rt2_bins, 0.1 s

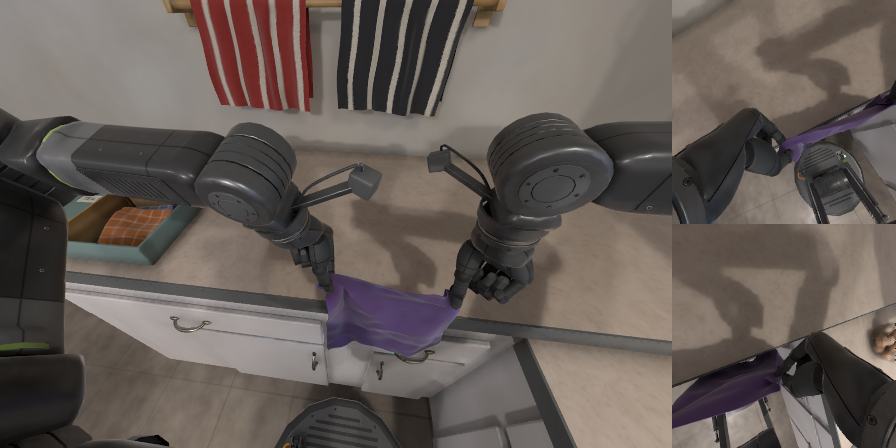R 286 -140 107, -36 33 -87, 50 -71 -49, 0, tips 5 46 121, 17 50 124, 7 45 63, -10 43 56, -22 42 51. L 282 52 108, -37 -25 -89, -92 -1 39, 0, tips 16 -41 123, 17 -54 124, 6 -45 63, -10 -43 56, -22 -42 51. Base. Head 8 42. Camera 91 11 429, 71 10 -69, 14 -99 -1

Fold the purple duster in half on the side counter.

0 131 128 122 128 129 128 255 128 128 128 128 128 128 128 128 128 128 128 128 128 128 128 131 128 121 128 128 128 255 128 128 128 128 128 128 128 128 128 128 128 128 128 128 128 128 128 128 128 128
